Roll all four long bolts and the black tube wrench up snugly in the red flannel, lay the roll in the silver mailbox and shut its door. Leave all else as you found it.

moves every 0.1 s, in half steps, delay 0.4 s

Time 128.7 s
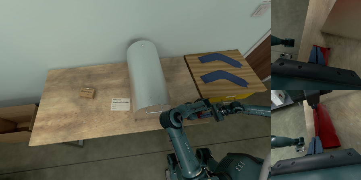C561 R614722315426567492489500599002e725668298 L573722317454588495489500599005e538641289

R507462475500500500533 L506464471502500499505
R529440494500506500500 L515426483514506494500
R557436520500514500540 L526404503528514489509
R587450547500524500540 L539392523544520483500e478428459
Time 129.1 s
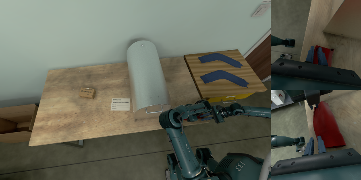C561 R614723312426567492489500599014e725669298 L573724314453588495490500599014e538641289

R606470565500528500540 L549392534554526478507
R614480574500530500540 L554392538557528474500
R609484570500530500539 L556394538558528473506
R586486555500524500500 L561398542559528473500
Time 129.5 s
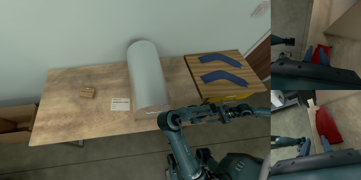C561 R620713311426567496494500600041e732664292 L576710311458590507494490599025e534633284

R560490538500516500500 L565404541559528475504e486478475
R530496519 L572414545559528475500e497486489
L578422547559528475500
L586434549559528475500
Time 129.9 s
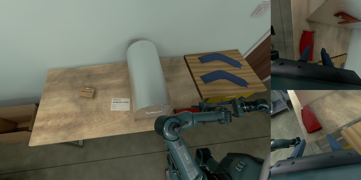C561 R643708325427567512516500599077e745662276 L588687319479584549507451587038e528622275

R499500502 L588446548557528474500
L578464541548524478500
L558480529533516484500
L531492517517508492500
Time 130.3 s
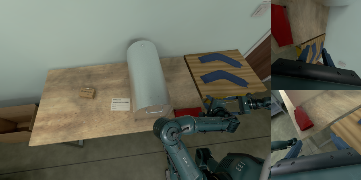C561 R651706330427567517523500597098e747662272 L603668328507556583510417555042e527619272

hold
L499500502502500501500
hold
hold
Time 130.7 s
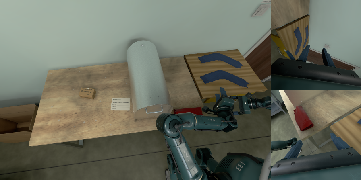C561 R651706331428567517523500597098e747662272 L619660336528523593502403524042e532626280

hold
B499503502
B496508506
B493515511
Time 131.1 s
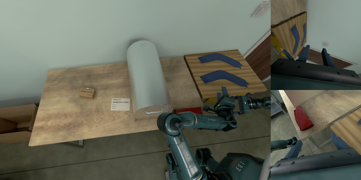C561 R651706331428567517523500597098e747662272 L620660337529520594502402521042e533627281

B490521515
B488525519
B486529522
B484532524
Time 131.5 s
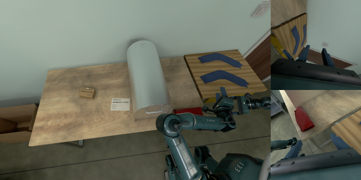C561 R648706330427567516522500598098e746662272 L617660336528520594502402521042e531627279

B483535525
B482536526
B482536527
B482534527
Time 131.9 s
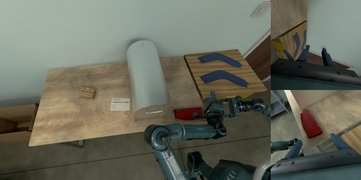C561 R631706324426567512516500599098e733662272 L600660328522520595501402521042e518627268

B483533525
B485530523
B488527520
B490522516
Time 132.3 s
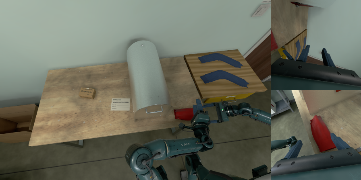C561 R608706314426567506508500600098e715662270 L577660316515520597499402521042e501627249

B492517512
B494511508
hold
hold
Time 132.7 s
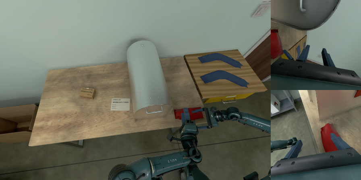C561 R591706304426567501501500600098e699662268 L559660304509520598498402521042e487627232

hold
hold
hold
hold
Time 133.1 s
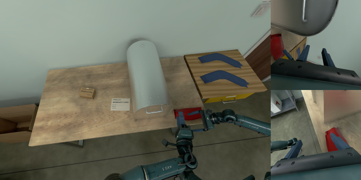C561 R585706301426567500500500600098e693662266 L554660300507520598497402520042e482627225

hold
R508504517 L483510501
R516510533 L462524504
R523516552 L431542508
R530520562 L410556510
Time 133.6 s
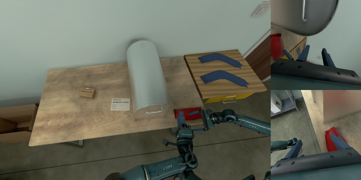C561 R586706301426567500500500600098e693662266 L555660301507520598497402521042e482627226

R532520569 L399564511e432550446
R532520569 L402562510e441546444
R526516557501502498500 L423546508e459538455
R519512543 L447532504e474528468
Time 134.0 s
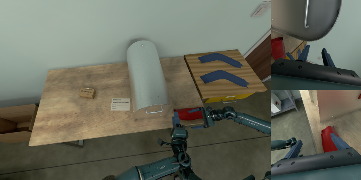C561 R589708308425567500499500600098e692663267 L547664302507520598497402521042e476632222

R511506522 L475516501
R506502508
hold
hold
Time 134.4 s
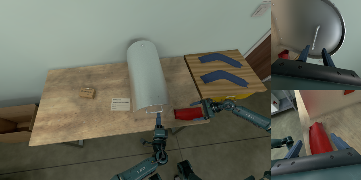C561 R595712322426567500500500600098e690664270 L527677303507521598497402521042e464642211

hold
hold
hold
L501498502
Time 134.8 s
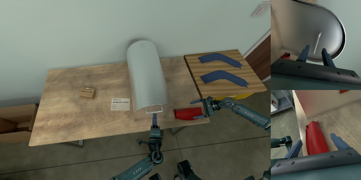C561 R596713325426567500500500600098e689665271 L524679303507521598497402521042e462643209

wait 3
R491516495500492500500 L501502513
R484534489500484500500 L503504526
R483550487500480500500 L504506538
R485556487500482500500 L505506543
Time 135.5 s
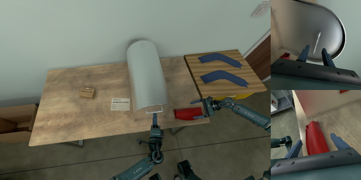C561 R596713325426567500500500600098e689665271 L524679304507521598497402521042e462643210

R490550491 L503506540
R497538497 L502506532
R500520500500500500500 L501502517
L500500506
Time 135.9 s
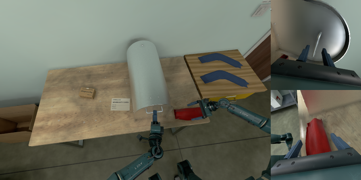C561 R593720322426567492489500599098e686667273 L525680310507521598497402521042e464644213

R500500500
R500500500500500500460 L500500500500500500460
R500500500500500500460 L500500500500500500460
R500500500500500500463 L500500500500500500464
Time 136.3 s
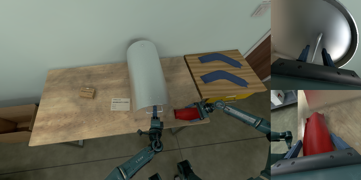C561 R592727322426567490486500599098e684671275 L525680315507521598497402521042e466645217

L500500500
hold
hold
hold
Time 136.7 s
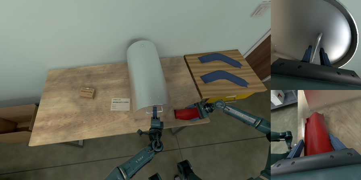C561 R592727322426567490487500599080e684671275 L525680315507521598497402521023e466645217

hold
hold
hold
hold
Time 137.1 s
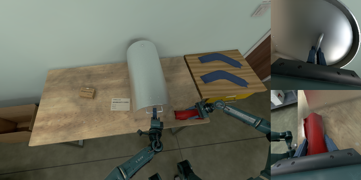C561 R592727322426567490486500599056e684671275 L525681315507521597498402521008e466645217

hold
hold
hold
hold
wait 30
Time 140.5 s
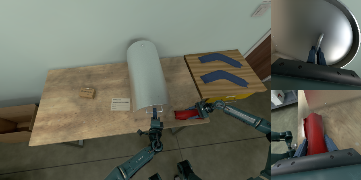C561 R592727322426567490486500599056e684671275 L525681315507521597498402521008e466645217

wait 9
R500498500
R500488500
R500478500500500500490 L500492500
R502482501500500500490 L500494492504500499500
R502494499500500500490 L500496484506500500500e492504492
R501500498500500500490 L503498476508500500500e492508492
R499500498500500500490 L505500468508500500500e492512492
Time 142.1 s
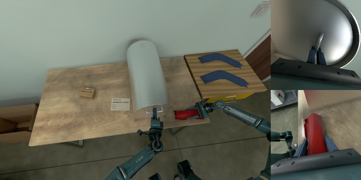C561 R592725322426567490486500599056e684670275 L525681315507521597498402521008e466645217

R499498498500500500490 L505502468508500500500
R501498498500500500490 L503500476506500500500
R501500498500500500490 L502498486504500499500
R500500500500500500490 L500496494
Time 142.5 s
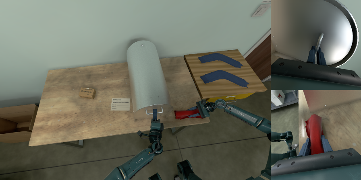C561 R592724322426567490486500599032e684669275 L526682313507517598499401517008e466646216

R500498500500500500490
R501498498500500500490
hold
hold
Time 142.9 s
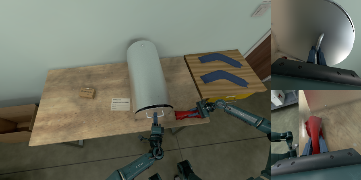C561 R592724322426567490486500599021e684669275 L526682309507513599499401513008e464649215

R500490500 L502504480506500500500
R500478500 L505512460515500500500
R501468498 L506524441518500501500e487548486
R501464498e505484497 L508534434522500502500e491554487
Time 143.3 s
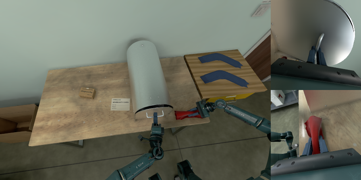C561 R592724322426567490486500599021e684669275 L526682309507513599499401513008e464649215

R499456498e507480496 L509544432524500503500e493562490
R500450494 L508552434524500503500e500570494
R501446490 L507558440522500502500e504570495
R501442490 L507562446522500502500e511570499
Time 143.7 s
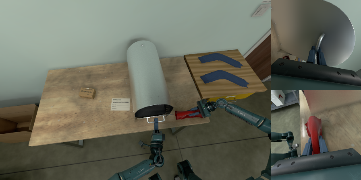C561 R593720322427567490486501599021e685668274 L528685300506502600500400502008e462655213

R500446492 L505568454522500502500e514576496
R500458492 L504574457522500502500e514586485
R501476496 L503578466522500502500e520588481
L502580471524500503500e525588478
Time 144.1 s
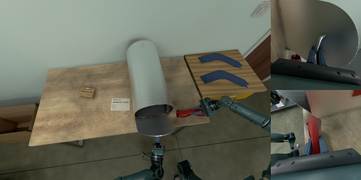C561 R593710320427567490487500599021e686665273 L530695286507483598503402482008e462669211

L502582480522500504500
L502582486522500504500e538572492
L500568494518500503500e534562489
L500554500514500502500e529546492
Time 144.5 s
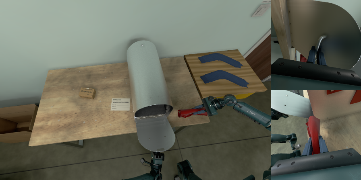C561 R593703319427567490486500599021e688662272 L531709276507464593505407464008e465686209

L499540504510500501500
L498532506508500500500
L498520506
hold
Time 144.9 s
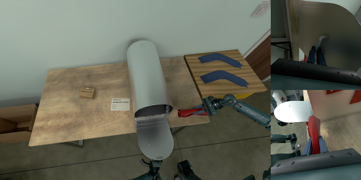C561 R593703319427567490486500599021e688662272 L532724272509450586507414449008e472702206

hold
hold
R488496484502510501500
R474496468502520501500
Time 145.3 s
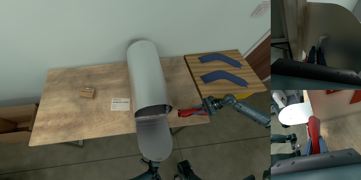C561 R593703319427567490486500599021e688662272 L532729272509445583508417444008e476707206

R458494451500532500500
R449496444499538502500
R446494448499538502500
R448494454499538502500
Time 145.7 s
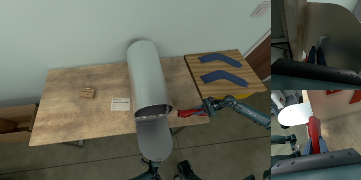C561 R591703317426567494491500600021e688662272 L532729272509445583508417444008e476707206

R449494461498536501500
R445496466499538502500
R444498472500540500500
R434498475500544500500
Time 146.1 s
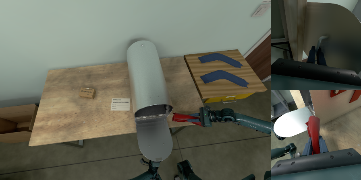C561 R581703306427567513517500598021e691660269 L532729272509445583508417444008e476707206

R425496479500548500500
R421496480499552502500
R420496482501554502500
R420498490501554502500e332506542
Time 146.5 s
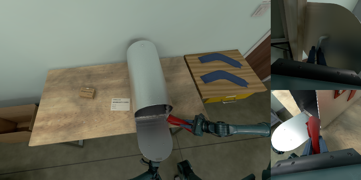C561 R569703299434568533544500590021e683660276 L532729272509445583508417445008e476707206

R417498500500556500500 Le501498504
R420498517500554500500
R425498537502550501500
R434504558500544500500
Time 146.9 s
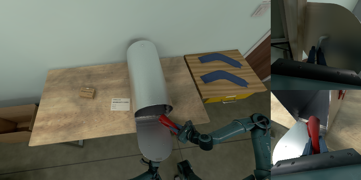C561 R552703295450567555574500568021e655664291 L532729272509445583508417445008e476707206

R442504573500536500500
R452504582502528501500
R459504586502520501500
R468502593501512502500
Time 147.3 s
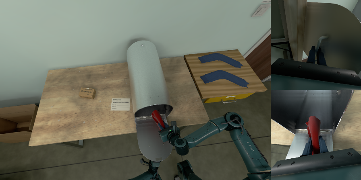C561 R536703300474567570594500535021e622664292 L532729272509445583508417444008e476707206

R473502596
R477502597500500500500
R477504597
R479508590502498501500
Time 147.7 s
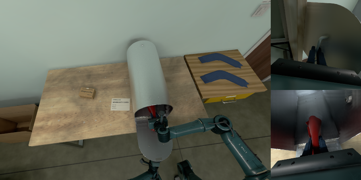C561 R525705318489567573599500516021e607665289 L532729272509445583508417444008e476707206

R482516580
R486524565
R492532552
R501530534
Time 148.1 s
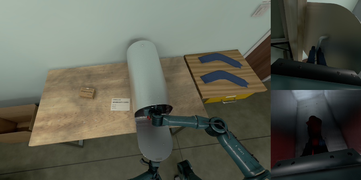C561 R520706338490568573599500514021e601666286 L532729272509445583508417445008e476707206

R509528519
R516524511
R515520506
R512514503
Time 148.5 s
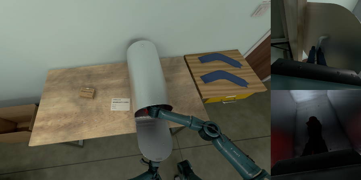C561 R517712350489567573599501514021e593668281 L532729272509445583508417445008e476707206

R504508501
hold
hold
R502506501499500498510
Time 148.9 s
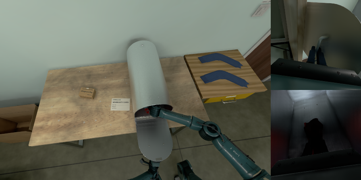C561 R520716352488567574599501515021e594671282 L532729272509445583508417445008e476707206

R500502500499500498517
hold
R500500500
hold
R501496498
